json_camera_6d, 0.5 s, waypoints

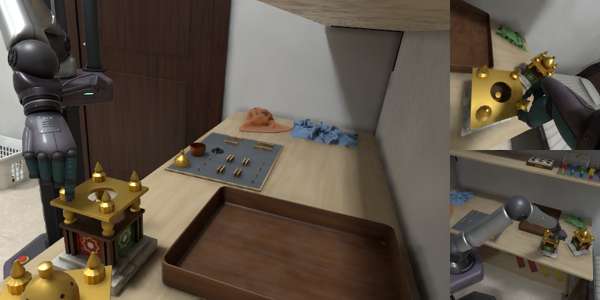R -284 70 577, -7 93 37, 54 34 -77, 13, tips 14 28 124, 15 68 125, 7 45 65, -10 42 58, -22 41 53. Camera 472, 8 -93 -37
{"arm": {"position": [-0.284, 0.070, 0.577], "rotation": [0.840, -0.143, 0.523, 0.538, 0.344, -0.769], "gripper": 0.013, "thumb": [0.014, 0.028, 0.124], "index": [0.015, 0.068, 0.125], "middle": [0.007, 0.045, 0.065], "ring": [-0.010, 0.042, 0.058], "little": [-0.022, 0.041, 0.053]}}

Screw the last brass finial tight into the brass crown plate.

{"arm": {"position": [-0.284, 0.070, 0.576], "rotation": [0.840, -0.144, 0.523, 0.538, 0.344, -0.769], "gripper": 0.000, "thumb": [0.002, 0.038, 0.124], "index": [0.028, 0.057, 0.125], "middle": [0.007, 0.045, 0.069], "ring": [-0.010, 0.041, 0.060], "little": [-0.021, 0.041, 0.055]}}
